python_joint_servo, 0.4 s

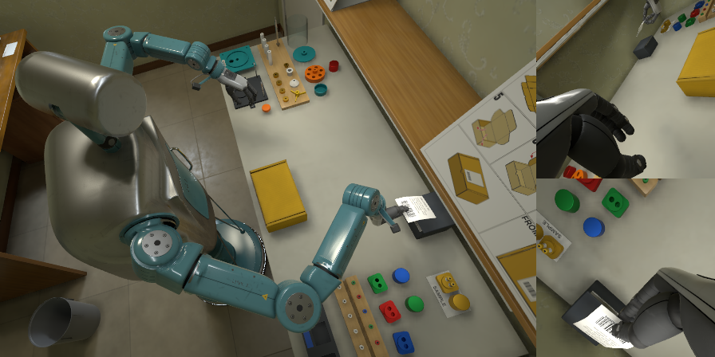R joints 68 46 -64 85 48 -70 -133, 652 -349 187, 92 -16 -35, -34 6 -94, 0, tips 14 39 124, 17 49 125, 4 51 123. L joints 52 82 -57 129 73 -41 9, 418 261 201, 10 -9 -99, -76 64 -14, 31, tips 15 -24 124, 21 -69 126, 4 -70 125. Torso joints 341. Base. Camera 273 -484 993, 9 46 -88, 90 -43 -13
right.servo_j([1.193, 0.809, -1.122, 1.479, 0.832, -1.215, -2.318])
right.gripper.move(0.000)
right.move_thumb(0.014, 0.039, 0.124)
right.move_index(0.017, 0.049, 0.125)
right.move_middle(0.004, 0.051, 0.123)
left.servo_j([0.915, 1.430, -0.994, 2.254, 1.276, -0.719, 0.157])
left.gripper.move(0.031)
left.move_thumb(0.015, -0.024, 0.124)
left.move_index(0.021, -0.069, 0.126)
left.move_middle(0.004, -0.070, 0.125)
torso.move(0.341)
base.move(0.000, 0.000, 0.000)

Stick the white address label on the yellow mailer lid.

right.servo_j([1.181, 0.812, -1.167, 1.679, 0.772, -1.297, -2.162])
right.move_thumb(0.017, 0.058, 0.116)
right.move_index(0.019, 0.036, 0.120)
right.move_middle(0.004, 0.050, 0.122)
left.servo_j([0.914, 1.429, -0.996, 2.253, 1.274, -0.717, 0.157])
left.move_index(0.021, -0.070, 0.126)
